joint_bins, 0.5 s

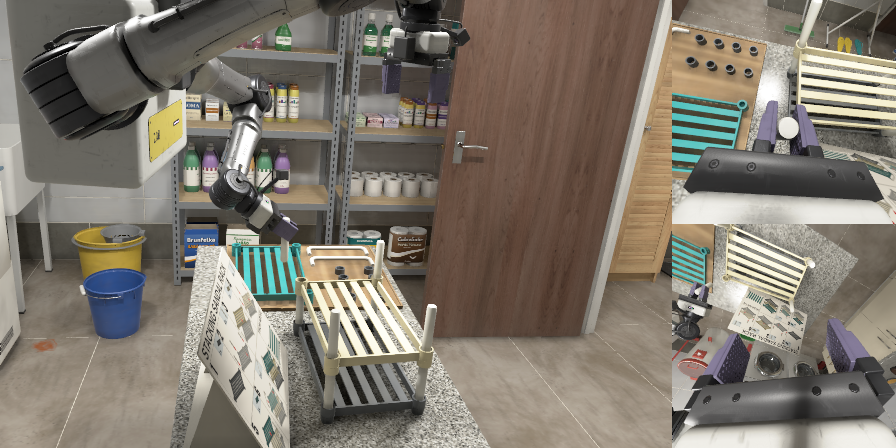R joints 119 3 -104 78 -59 84 26, 511 76 1436, 1 2 -100, 69 -72 -1, 94. L joints 51 69 -124 138 -32 -85 -61, 285 324 1058, 80 15 -58, 18 -98 -1, 18. Torso joints 745. Base. Camera 364 -1010 1567, 2 94 -34, 100 0 7

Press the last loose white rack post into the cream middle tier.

128 128 128 128 128 128 128 255 131 116 135 125 141 124 123 0 128 128 128 128
